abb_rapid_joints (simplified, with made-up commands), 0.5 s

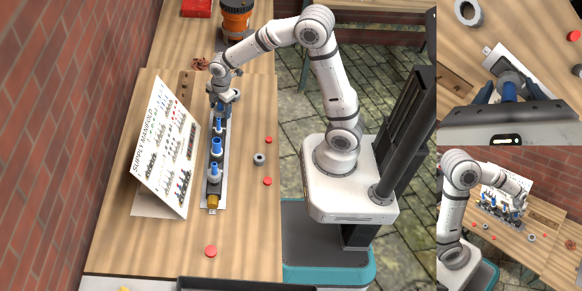R joints 23 21 116 0 44 112, 482 -180 97, 0 0 -100, -71 70 0, 71. Torso joints 429. Base. Camera 476 941 1276, 1 -63 -78, -100 -2 1
MoveAbsJ [23.0,20.5,115.6,-0.3,43.9,112.0], v10, fine, tool0;
g_MoveTo 70.8;
Set_torso [429.4];
Set_base [0.0,0.0,0.0];

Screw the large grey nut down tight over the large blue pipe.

MoveAbsJ [23.1,16.7,112.9,-0.2,50.5,107.1], v100, fine, tool0;
Set_base [0.2,0.0,0.0];
